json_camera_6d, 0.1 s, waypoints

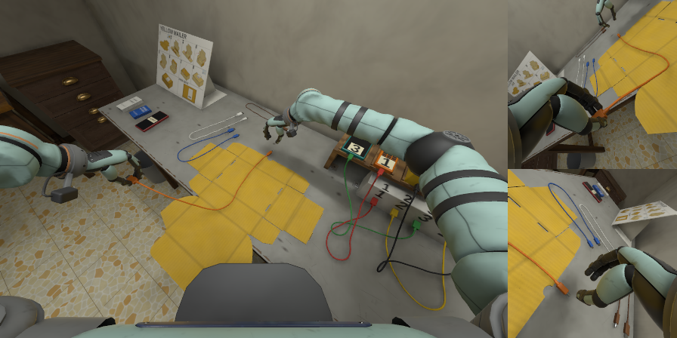R 72 -115 642, 0 60 80, -77 -52 38, 26, tips 13 20 104, 20 58 105, 5 59 105. L -311 23 435, 0 59 80, -46 72 -53, 11, tips 14 -25 105, 20 -49 106, 6 -49 105. Base. Head 0 48. Camera 536, 0 -59 -81
{"right": {"position": [0.072, -0.115, 0.642], "rotation": [-0.642, 0.614, -0.459, -0.767, -0.515, 0.382], "gripper": 0.026, "thumb": [0.013, 0.020, 0.104], "index": [0.020, 0.058, 0.105], "middle": [0.005, 0.059, 0.105]}, "left": {"position": [-0.311, 0.023, 0.435], "rotation": [0.890, 0.367, -0.272, -0.457, 0.716, -0.528], "gripper": 0.011, "thumb": [0.014, -0.025, 0.105], "index": [0.020, -0.049, 0.106], "middle": [0.006, -0.049, 0.105]}, "base": [0.000, 0.000, 0.000], "head": [-0.001, 0.839]}

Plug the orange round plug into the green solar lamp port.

{"right": {"position": [0.072, -0.115, 0.647], "rotation": [-0.648, 0.616, -0.449, -0.762, -0.524, 0.381], "gripper": 0.026, "thumb": [0.013, 0.020, 0.105], "index": [0.020, 0.058, 0.105], "middle": [0.005, 0.059, 0.105]}, "left": {"position": [-0.310, 0.023, 0.435], "rotation": [0.889, 0.371, -0.268, -0.457, 0.715, -0.529], "gripper": 0.000, "thumb": [0.016, -0.048, 0.096], "index": [0.018, -0.038, 0.101], "middle": [0.005, -0.038, 0.100]}, "base": [0.000, 0.000, 0.001], "head": [0.000, 0.831]}
